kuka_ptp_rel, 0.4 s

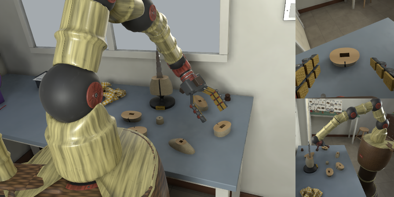R joints 14 37 66 34 137 -74 -40, 541 -317 71, -48 -55 -68, -76 65 1, 114. Torso joints 299. Base. Camera -430 -268 692, 86 20 -48, 16 -98 -11

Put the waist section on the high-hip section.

PTP_REL {A1 2.65, A2 2.57, A3 0.23, A4 -0.19, A5 -1.45, A6 2.78, A7 0.63}
GRIP(74.4)
